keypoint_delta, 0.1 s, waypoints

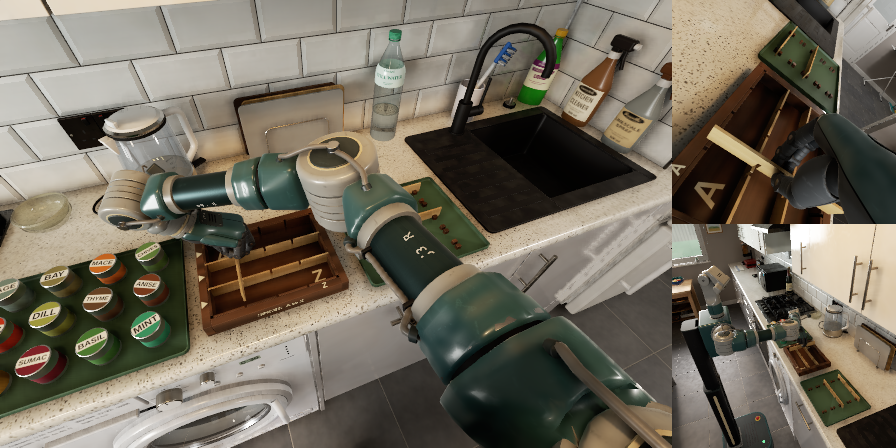R -210 520 379, 0 100 0, 94 0 34, 1, tips 15 40 124, 24 56 125, 6 56 125, -10 43 57, -22 42 52. Base. Head -20 49. Camera 1507, 0 75 66, 100 0 0

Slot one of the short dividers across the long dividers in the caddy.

R493512493510500503502500501t500504499i499495498m500497499r500500500l501499500 B500500500 E501500
